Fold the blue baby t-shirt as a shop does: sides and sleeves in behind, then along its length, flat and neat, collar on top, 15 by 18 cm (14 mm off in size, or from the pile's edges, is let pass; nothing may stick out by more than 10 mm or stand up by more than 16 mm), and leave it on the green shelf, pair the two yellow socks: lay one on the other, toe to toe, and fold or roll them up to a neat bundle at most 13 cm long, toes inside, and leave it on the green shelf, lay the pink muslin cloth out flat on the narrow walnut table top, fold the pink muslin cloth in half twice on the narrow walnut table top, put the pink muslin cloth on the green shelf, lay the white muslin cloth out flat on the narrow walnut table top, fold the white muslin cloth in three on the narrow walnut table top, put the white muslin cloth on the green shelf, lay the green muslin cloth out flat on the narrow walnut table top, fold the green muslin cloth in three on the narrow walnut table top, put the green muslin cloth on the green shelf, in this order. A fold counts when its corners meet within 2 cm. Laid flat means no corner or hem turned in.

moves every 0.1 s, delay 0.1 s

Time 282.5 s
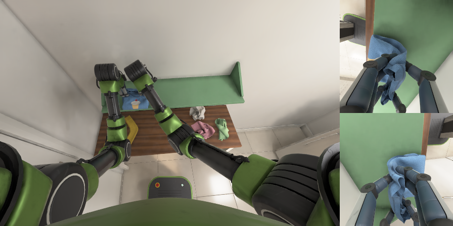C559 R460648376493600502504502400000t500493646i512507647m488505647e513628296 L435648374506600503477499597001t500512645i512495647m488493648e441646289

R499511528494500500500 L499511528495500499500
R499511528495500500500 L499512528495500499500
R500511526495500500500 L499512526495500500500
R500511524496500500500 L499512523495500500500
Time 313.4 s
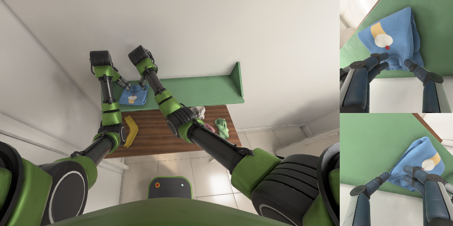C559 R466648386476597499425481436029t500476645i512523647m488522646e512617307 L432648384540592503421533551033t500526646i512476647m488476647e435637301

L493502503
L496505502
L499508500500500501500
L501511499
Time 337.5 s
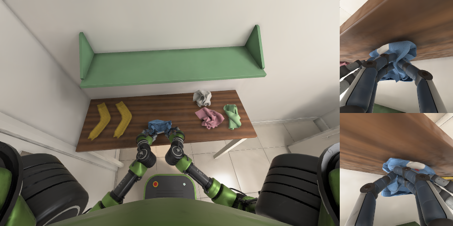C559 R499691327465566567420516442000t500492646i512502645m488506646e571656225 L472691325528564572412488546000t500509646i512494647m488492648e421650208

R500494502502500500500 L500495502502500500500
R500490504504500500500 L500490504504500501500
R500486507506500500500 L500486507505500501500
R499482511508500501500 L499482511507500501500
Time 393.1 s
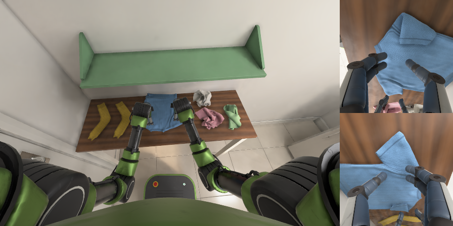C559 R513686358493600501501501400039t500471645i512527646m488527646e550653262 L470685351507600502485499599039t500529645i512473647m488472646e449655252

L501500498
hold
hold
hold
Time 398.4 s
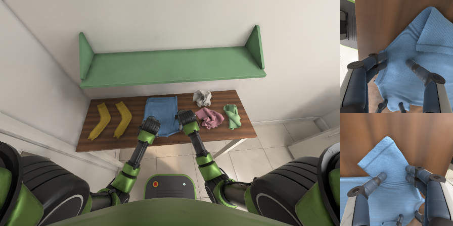C559 R518701341497600500510500401039t500471645i512527646m488527646e552658244 L474700329503600501476500597039t500529645i512474646m488472646e442658233

R506500494 L506501492i500498501
R508500493500499500500 L508501491500499500500
R509500493i500501501 L508501491i500497501
R507500494m500501501 L507501493
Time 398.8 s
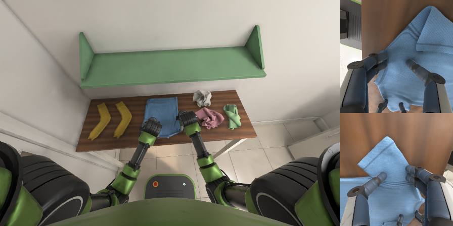C559 R520701339497600500511500401039t500471645i512527646m488527646e553658242 L476700327503600501475500597039t500529645i512474646m488472646e441658233

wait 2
Rt500501500 Li500496501
Rm500501500
hold
Rt500504500i500496500m500495500 Lt500496500i500502501m500503500
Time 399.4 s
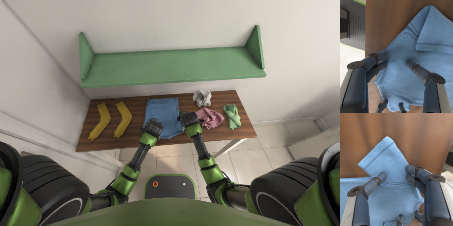C559 R521701338497600499511500401039t500471645i512527647m488528647e554658241 L477700326503600501475500597039t500529645i512473646m488472646e441658232

R500496499501500500500t500504499i500497499m500497499 L500497499t500495500i500504500m500504500
R500491499t500513496i500490497m500489497 L500492499501500499500
R500483499502501501500t500521493i500483495m500483495 L499485499503500499500t500496500i500505500m500504500
R500477499502503502500 L498477500504499499500t500496499
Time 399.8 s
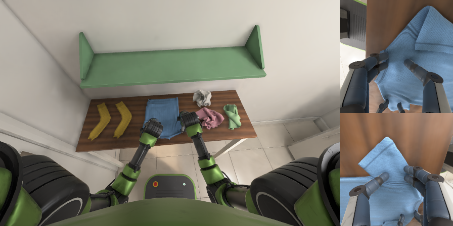C559 R521698338496600500511501401018t500483642i512519644m488518645e554658241 L477699326504600501475499597031t500524645i512476646m488476646e440658232

R500475499503506502500t500510497i500490498 L495473500505498498500t500487496i500509498m500509498
R498476499503509503500t500486506i500510504m500510504 L492472500505496498500t500499500i500501500m500501500
R493479499503514504500 L484473501505492498500t500496499i500504499m500503499
R492486499502513504500m500512504 L484479501504492498500t500506502i500497501m500497501
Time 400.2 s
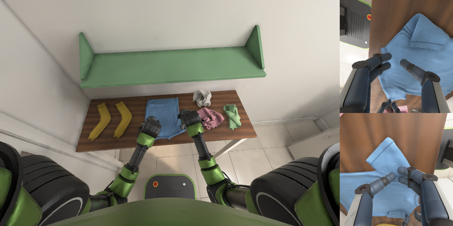C559 R520691338494600504502504400018t500482644i512518646m488517646e554658240 L474690326505600507471495596020t500518644i512481646m488481646e440658230

R493492500t500494501 L488487501m500498501
hold
hold
hold
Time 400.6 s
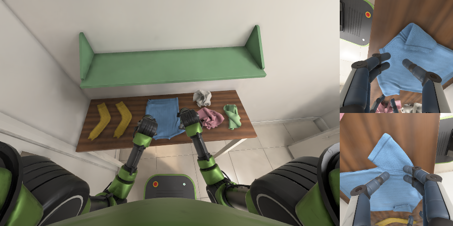C559 R519689338492600505495505400029t500476645i512522647m488522647e554658241 L472687327506599509466493594026t500522645i512479646m488479646e440658230

hold
R498498499500502500500 L496498499500499500500
R494497499500504501500 L492497499501498500500
R489496500501507502500 L484494500502496499500
R484495500501510502500 L477492501503494499500
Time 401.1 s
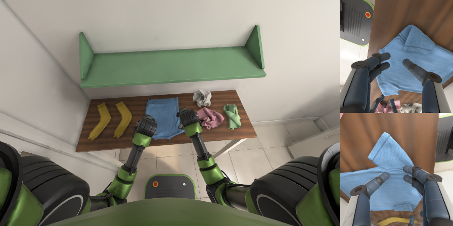C559 R517689338491599506491505401029t500476645i512522647m488522647e553658241 L469686327506599510465493593026t500522645i512479646m488479646e440658229

R478494500501513503500 L468489501503492498500
R472493500501517504500 L461487502504490498500
R466493500501520505500 L454486503505488498500
R462494499501523506500 L449486504505487498500
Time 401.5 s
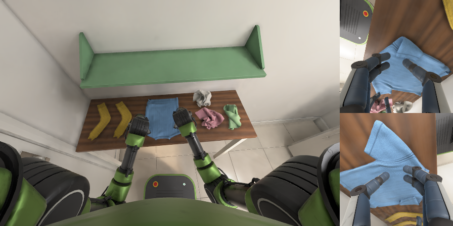C559 R509687339488599509474505404029t500476645i512522647m488522647e551658245 L458683328508599515455490589026t500522645i512479646m488479646e440657225

R460495499500524506500 L446488504505486498500
R459497499499525506500 L446489505505485499500
R458498499498525505500 L447492505504485500500
R458501499496526504500 L448493506503486501500
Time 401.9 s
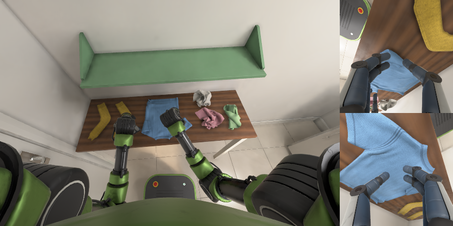C559 R494686339485598512446502416029t500476645i512522647m488522647e545657251 L439679330507597521440487579026t500522645i512479646m488479646e443657223

R458503499495526504500 L449494506502487501500
R458505499495525504500 L450495507502487501500
R458507499495525504500 L451495508502486501500
R459508498494525504500 L452496508502486501500
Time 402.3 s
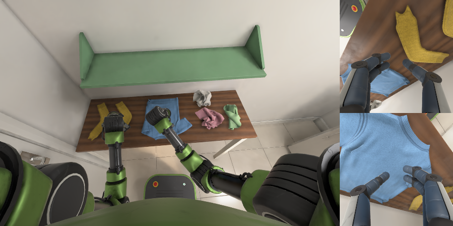C559 R483687339484598511427496431029t500476645i512522647m488522647e536654259 L425678332504597524431485571026t500522645i512479646m488479646e446657227

R461509498494524504500 L456496508502487501500
R465510497495522503500 L460497507501489501500
R470510497496518503500 L467497506501490501500
R475509498497515503500 L473498505501492501500
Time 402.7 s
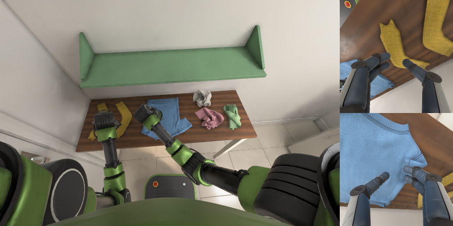C558 R471689344483598510412489454029t500476645i512522647m488522647e527647271 L411675341500597525422484560026t500522645i512479646m488479646e447656238

R482507498497511502500 L481498504501494501500
R487505498498508502500 L487499502501496501500
L493499501
L497499500500498500500
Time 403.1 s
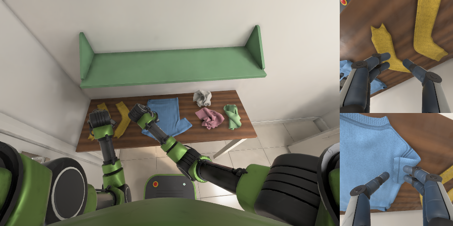C558 R466691343482598509408487462029t500476645i512522647m488522647e524645273 L407675342498597526419483556026t500522645i512479646m488479646e446656240

L499499500500499500500
hold
hold
R500500499
R500502499
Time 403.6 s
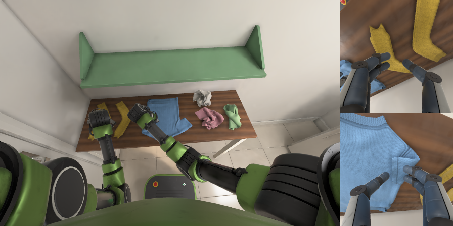C558 R466691343482598509408486462029t500476645i512522647m488522647e523645273 L407675342498597526419484556026t500522645i512479646m488479646e446656241

R499504499
R499507499
R499509499
R498511498
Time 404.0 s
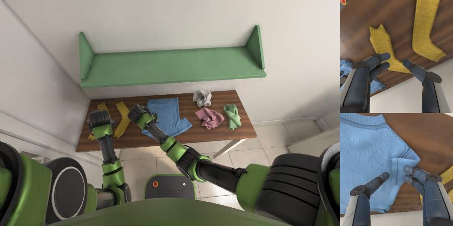C558 R466693343482598509408486462029t500476645i512522647m488522647e523645273 L407675342498597526419483556026t500522645i512479646m488479646e446656241

R498511498
R498510498
R499507499500500500500
R500505499
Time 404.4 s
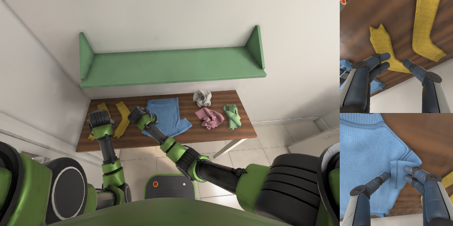C558 R465696343482598509408486462029t500476645i512522647m488522647e523645273 L407675342498597526419483556026t500522645i512479646m488479646e446656241

hold
hold
hold
R502500499t500504500i500495500m500495500
R503500500
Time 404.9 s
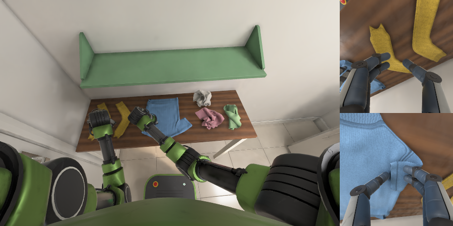C558 R465697343482598509408486462026t500478645i512521647m488521647e523645273 L407675342498597526419483556026t500522645i512479646m488479646e446656241

R505500501t500504500i500495500m500494500
R505500501t500504500i500494500m500494500
R506500501t500504500i500495500m500494500
R505500501t500504501i500494500m500494500
